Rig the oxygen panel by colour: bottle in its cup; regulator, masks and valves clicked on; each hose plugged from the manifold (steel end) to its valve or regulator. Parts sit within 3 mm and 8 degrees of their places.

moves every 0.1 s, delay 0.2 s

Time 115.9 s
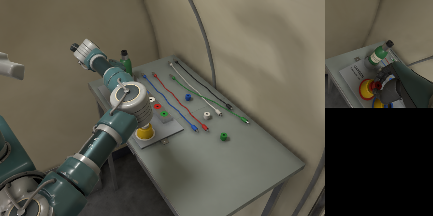C542 R451678479500600500563500578015t515532624i523560625m505562626r490543556l478542551e478627387

hold
R500499499
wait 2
R502502501
R504504502501500500500
R505506502
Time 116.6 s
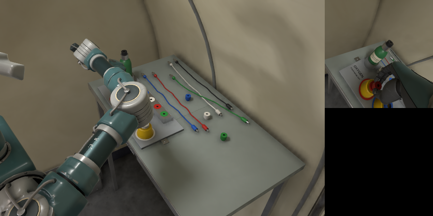C542 R451678479500600500563500578015t515532624i523560625m505562626r490543556l478542551e478627387

R504505501
R502505500
R500505499
R500505499e501509501
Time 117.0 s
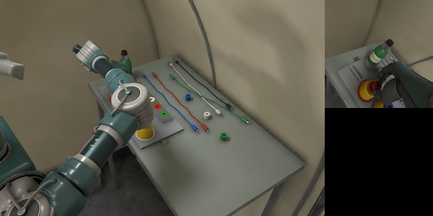C542 R453680480500600501563500578015t515532624i523560625m505562626r490543556l478542551e478628387

R500505499t499520493i499491497m500487494e502511500
Rt499522492i499490496m500486494e501510501
Rt500525490i499489496m500485493
hold
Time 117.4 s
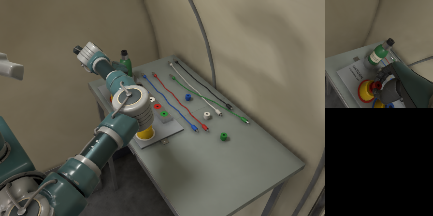C542 R453681480500600501563499578014t515532624i523560625m505562625r490543556l478542551e479630387

hold
R500508498
R499513498
R499517498
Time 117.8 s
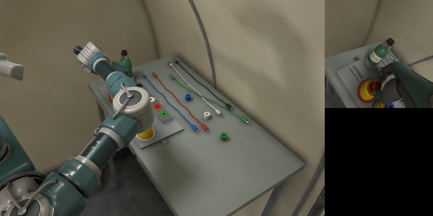C542 R453681480500600501563500578014t515532624i524559624m506562625r490543556l478542551e479631387

R499519499e501515501
R499519499t504526489e502517500
R499516499e502518500
R499509498
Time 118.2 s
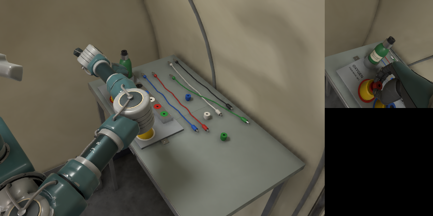C542 R453683480500600502563499578013t514532624i524558624m506562625r490543556l478542551e479632387

R499504499
R499500499499500500500
R500497499
R500496499
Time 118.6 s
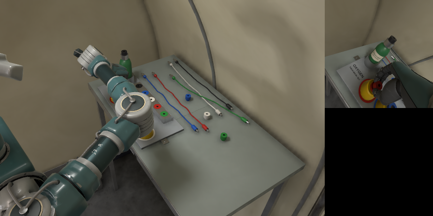C542 R453684480500600501563499578013t515532623i524558624m506562624r490543556l478542551e479635387

hold
Rt502524492i498492497m499487495
Rt503526490i497490496m499486494
hold
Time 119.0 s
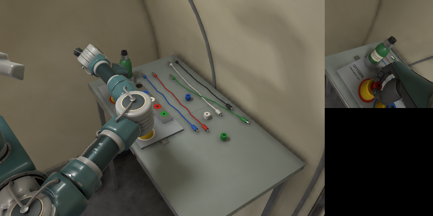C542 R453683480500600501563500578014t515532624i524559624m506562625r490543556l478542551e479635387

Rt501513496i499495498m500492497
R500499499t500500499i501500500m501500500
Rt500499500i501501500m501501500
Rt500499500i500502500m500502500
R502493498t500499500i500502500m500502500
R507483498t500498500i500503500m500503500
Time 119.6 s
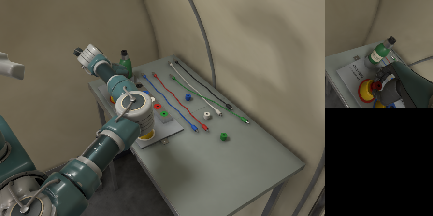C542 R453683480500600501563499578018t515529624i524560625m506564625r490543556l478542551e479634387

R520478499t500493500i500508501m500506500r500500503l500499503
R538482500r500499504
R552489500t500496500i500506500m500504500r501497505l501498506
R558494499r500498505l500499503
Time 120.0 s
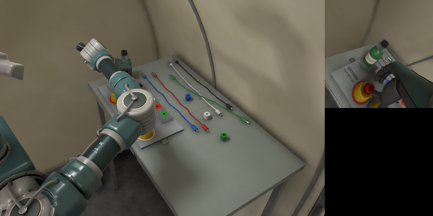C542 R459677480500600501563499578027t515525624i524566625m506568625r490543557l478541552e481632386

R558496499499500500500i500502500r500500504l500500503
R558498499r500501504l500500502
R559500500r500500502
R558502500r500500502
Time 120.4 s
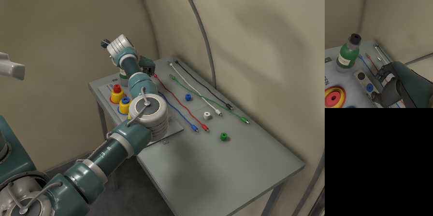C542 R482674479500600500563500578033t515523624i524570625m506571625r490541563l478540557e488631380

R558505500r500499501l501500501
R557510500
R553516500
R547521500l500499501
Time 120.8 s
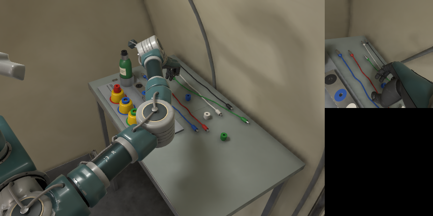C542 R506676479500600500563500578033t515523624i524571625m506571625r490540566l479540558e493633376

R536523500
R525522499
R512516499
R504508499
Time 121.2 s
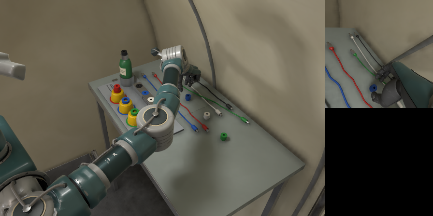C542 R524684479500600500563500578033t515523624i524571625m506571625r490540566l479539559e492638377

hold
hold
hold
hold
hold
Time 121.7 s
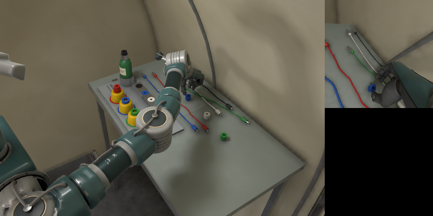C542 R527687479500600500563500578033t515523624i524571625m506571625r490540566l478539559e491640378

R497500500
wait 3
R500508497
R501517496
R501521497
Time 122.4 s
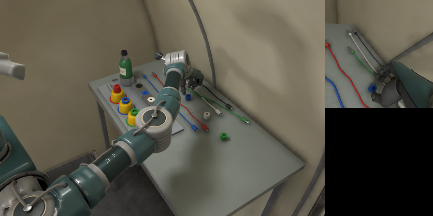C542 R526687479500600500563500578033t515523624i524571625m506571625r490540566l478539559e491640378

R499516499500499500500
R498509499
hold
hold
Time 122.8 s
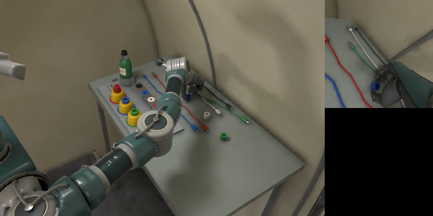C542 R527694478500600500563500578033t515523624i524571625m506571625r490540566l478539559e492644378

hold
Rt500502500i499497500m501497500
Rt500507500i499491500m501492500
Rt500510500i500495500m500495500
Rt500506501i500495500m500495500
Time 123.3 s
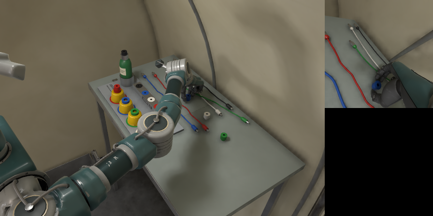C542 R527695478500600500562500578031t515524624i524569625m506569625r490540566l478539559e492644378

Rt500503500i500496500m500496500
Rt500500499i500499500m500498500
Rt501506498i499497499m500497498r500500499l500500499
Rt501512496i499496498m499495497r500500497l501500497
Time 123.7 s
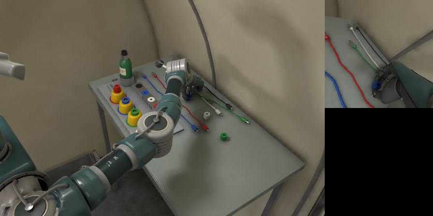C542 R527695478500600500562500578019t515530625i524563626m507564626r490540566l478539559e492644378

Rt501514496i499494498
Ri499494498m500494498r500500497l501501497
Rm500494498r500500497l501501497
R499500499
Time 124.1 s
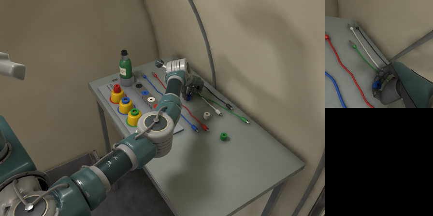C542 R527695478500600500562500578016t515532623i523562625m506563625r490540563l479539557e492644378

Rr500500497l500500498
Rr500500497l500500498
R497493499t502519494i499490497m500490496
R495483498t502525491i499487496m499487495r500501498l500501498
R486474496
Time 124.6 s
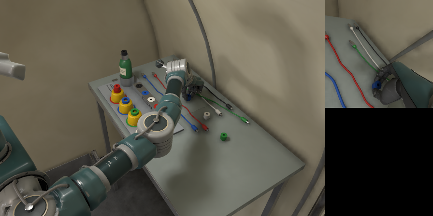C542 R527695478500600500562500578016t515532624i523562625m506563625r490540559l479540554e492645378

R471473491t502525490i498487496m499486494e513490488
R457477488500499500500r499501499l500501499
R449484485500498500500t503525490
R446489485499498500500
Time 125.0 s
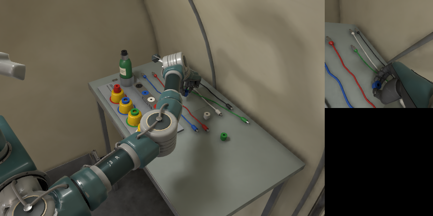C542 R522687477500600500562500578014t515533624i524561625m505563625r490541558l479541552e495640375

R445490485499498500500r500501499
R444490486500498500500
R445490486500497500500
R445490486
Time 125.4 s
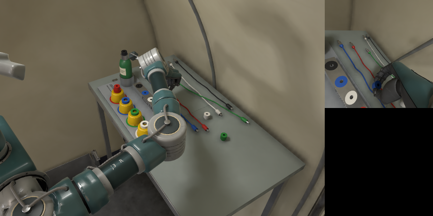C542 R501682472500600500560500580014t515533624i524561625m506563625r490541557l478542551e500637369

R445490486499498501500
R447491486499498501500
R452493487499498500500
R460497490500498500500
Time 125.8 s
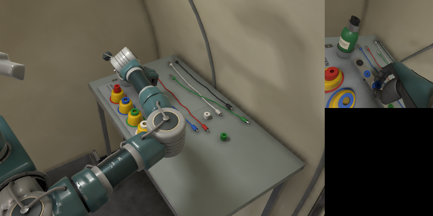C542 R479678467500600500558500581014t515533624i524561625m506563625r490542556l478542551e499633370

R471503493
R482506495
hold
hold
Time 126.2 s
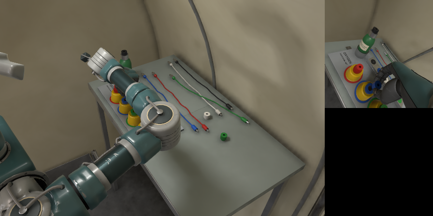C542 R463677463500600500556500583014t515533624i524561625m506563625r490542556l478542551e496631373

hold
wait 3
R500500500
hold
hold
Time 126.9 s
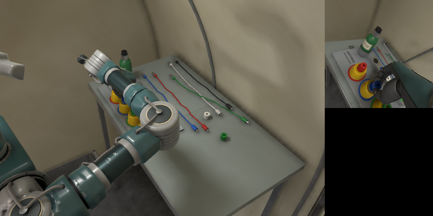C542 R461678462500600500556500583014t515533624i524561625m506563625r490542556l478542551e496631373

hold
R501502500
R502505501
R503507501
R503506500
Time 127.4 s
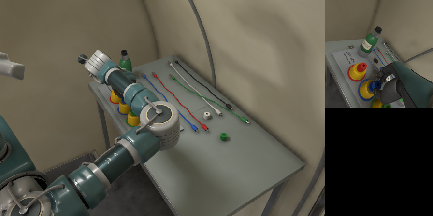C542 R462678462500600500556500583014t515533624i524561625m506563625r490542556l478542551e496632373

R502505500
R500505499
R498505499
R499504499
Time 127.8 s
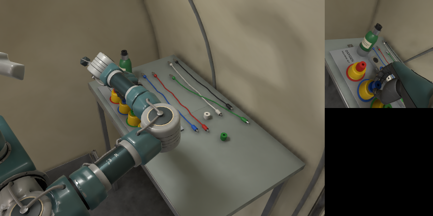C542 R463681463500600500556500583014t515533624i524561625m506563625r490542556l478542551e496633373

R499504499
hold
hold
R499508499
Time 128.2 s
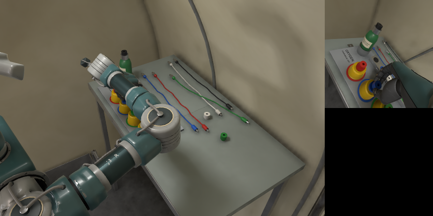C542 R463681463500600500556500583014t515533624i524561625m506563625r490542556l478542551e496633373

R499513499
R498516499
R498517499i497487495r500501499
R499516499
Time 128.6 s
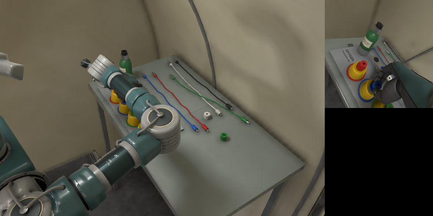C542 R463683463500600500556500583014t515533624i524561625m506563625r490542556l478542551e496634373

R499515499
R499510498
R499505498
R499501498e500503500
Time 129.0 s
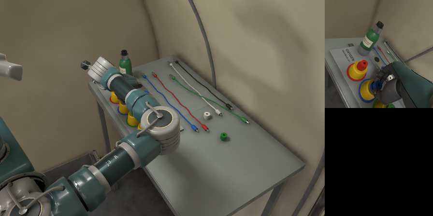C542 R463684463500600502556498583014t515532624i523560624m505562624r490543556l478542551e496635373

R499498498
R499498499
hold
hold
